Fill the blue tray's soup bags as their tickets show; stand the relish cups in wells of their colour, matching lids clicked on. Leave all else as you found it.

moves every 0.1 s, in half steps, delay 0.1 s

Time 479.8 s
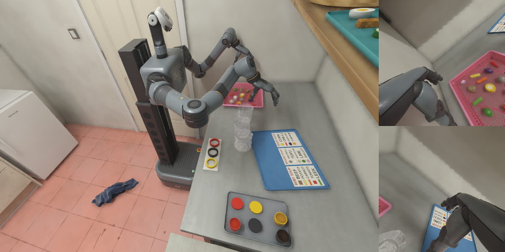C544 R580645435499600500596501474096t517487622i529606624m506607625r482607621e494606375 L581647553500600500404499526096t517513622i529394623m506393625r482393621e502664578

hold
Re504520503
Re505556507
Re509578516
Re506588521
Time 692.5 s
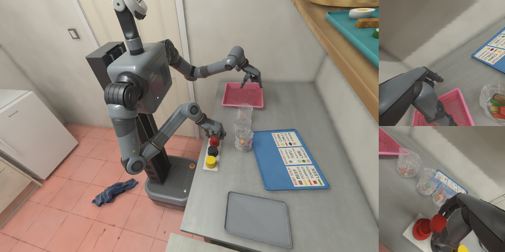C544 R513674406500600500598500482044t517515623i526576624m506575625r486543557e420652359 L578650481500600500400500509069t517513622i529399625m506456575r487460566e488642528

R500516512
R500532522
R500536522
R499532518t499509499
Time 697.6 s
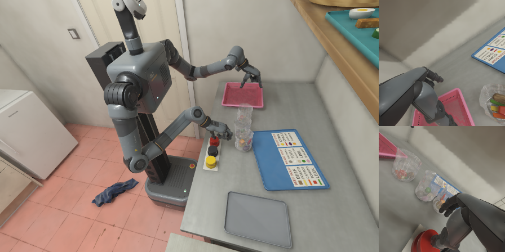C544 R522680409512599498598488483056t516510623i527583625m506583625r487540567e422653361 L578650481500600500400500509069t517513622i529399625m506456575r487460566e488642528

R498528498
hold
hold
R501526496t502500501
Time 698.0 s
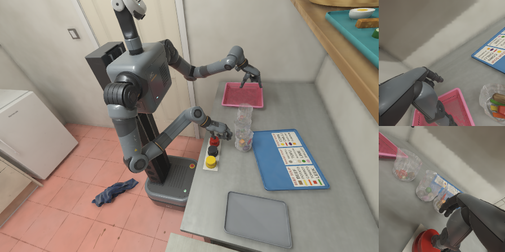C544 R522681409511599499598489483056t516511623i527583625m506583625r487540567e422653361 L578650481500600500400500509069t517513622i529399625m506456575r487460566e488642528

hold
hold
R500510498
R500486498t502500501e503498494
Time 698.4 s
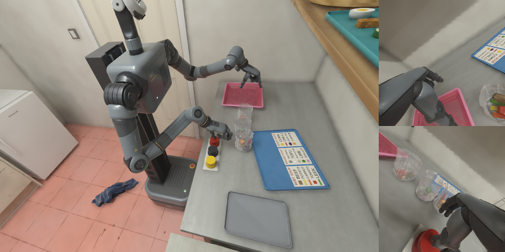C544 R522681409511599499598489483055t516511623i527583625m506583625r487540567e422654361 L578650481500600500400500509069t517513622i529399625m506456575r487460566e488642528

R512448500500500500500t502499501e528500501
R522408504501500504500t500499500i500501500e560504515
R531396507500500510500t499493499i501507500m500506499e587504527
R539400511502500513500t499488499i501512500m500512499e601498536
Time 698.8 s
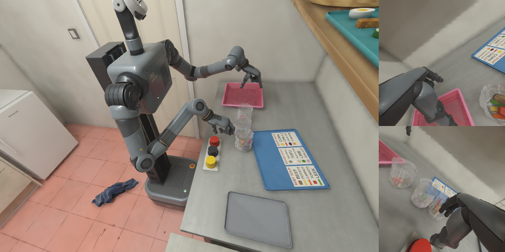C544 R525667409508600499598492483057t518510624i527583625m506584625r487540567e429654362 L578650481500600500400500509069t517513622i529399625m506456575r487460566e488642528

R535420508502500513500t499484500i501515500m500516500
R525444506500500510500t500484499i501513500m500517500
R514468502501500504500t500488498i501509499m500513500
Ri501505499m500507500
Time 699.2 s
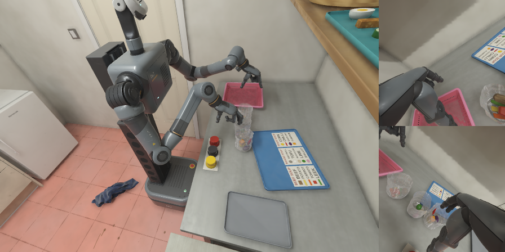C544 R532653411500600500598500483090t517494624i528599625m506600625r487540567e447653369 L579650481500600500400500509069t517513622i529399625m506456575r487460566e488642528

Ri500504499
hold
hold
hold
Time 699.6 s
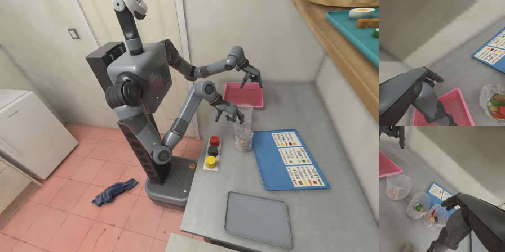C544 R532651411500600500598500483096t517487622i529606623m506607625r487540567e449653370 L578650481500600500400500509069t517513622i529399625m506456575r487460566e488642528

hold
hold
hold
hold
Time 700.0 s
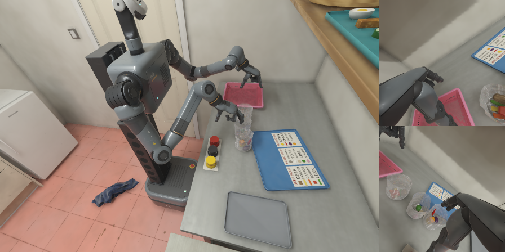C544 R532652411500600500598500483096t517487622i529606623m506607625r487540567e448653370 L578650481500600500400500509069t517513622i529399625m506456575r487460566e488642528

hold
hold
hold
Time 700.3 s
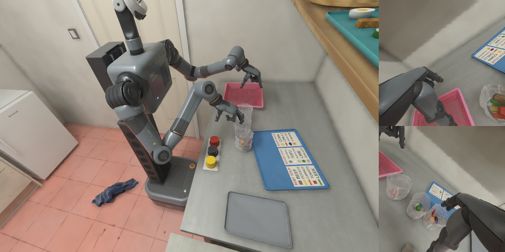C544 R532652411500600500598500483096t517487622i529606623m506607625r487540567e448653370 L578650481500600500400500509069t517513622i529399625m506456575r487460566e488642528

hold
hold
hold
hold
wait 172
done
